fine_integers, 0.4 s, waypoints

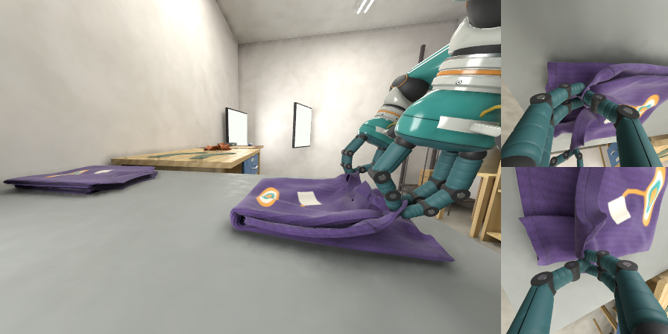R 443 -503 74, 27 35 -90, 56 70 44, 0, tips 0 -2 140, 12 6 145, -12 7 144. L 279 -338 74, 29 -5 -95, 63 76 16, 0, tips 0 5 142, 12 -7 145, -12 -7 144. Base. Head -28 10. Camera 178 -44 167, 87 -46 -17, -47 -88 0
44252,-50269,7420,9709,27622,6450,0,0,-170,14017,1152,610,14455,-1151,679,14412,27863,-33789,7407,9880,26672,851,0,0,476,14188,1152,-742,14466,-1152,-712,14432,0,0,0,-4893,1757

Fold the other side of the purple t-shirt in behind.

42304,-52157,5750,9799,28134,5344,0,0,1820,12679,1152,-1323,13348,-1152,-1326,13368,25850,-35795,5572,9808,27093,-763,0,0,-1893,12661,1151,1366,13343,-1151,1383,13331,4,7,-2,-4866,1759
